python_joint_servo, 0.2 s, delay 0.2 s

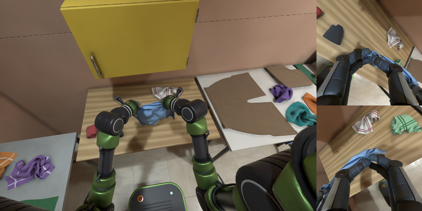R joints -9 -5 140 25 -77 128, 508 -125 1074, 55 -3 -83, -45 -85 -28, 0, tips 0 -5 143, 12 6 145, -12 5 144. L joints -20 -3 137 16 -71 139, 508 57 1071, 55 -3 -83, 47 -82 34, 0, tips 0 4 142, 12 -6 145, -12 -3 144. Torso joints 658. Base. Head -9 54. Camera 105 -11 1654, 57 -9 -81, -15 -99 0
right.servo_j([-0.153, -0.084, 2.451, 0.434, -1.347, 2.231])
right.gripper.move(0.000)
right.move_thumb(0.000, -0.005, 0.143)
right.move_index(0.012, 0.006, 0.145)
right.move_middle(-0.012, 0.005, 0.144)
left.servo_j([-0.355, -0.060, 2.398, 0.280, -1.231, 2.418])
left.gripper.move(0.000)
left.move_thumb(0.000, 0.004, 0.142)
left.move_index(0.012, -0.006, 0.145)
left.move_middle(-0.012, -0.003, 0.144)
torso.move(0.658)
base.move(0.000, 0.000, 0.000)
head.move(-0.152, 0.951)

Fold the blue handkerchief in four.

right.servo_j([-0.185, -0.107, 2.467, 0.415, -1.442, 2.322])
right.move_thumb(0.000, 0.004, 0.138)
right.move_index(0.012, -0.002, 0.142)
right.move_middle(-0.012, -0.002, 0.141)
left.servo_j([-0.326, -0.073, 2.410, 0.321, -1.362, 2.447])
left.move_thumb(0.000, -0.004, 0.138)
left.move_index(0.012, 0.002, 0.141)
left.move_middle(-0.012, 0.001, 0.141)
base.move(0.000, 0.000, -0.001)
head.move(-0.152, 0.949)
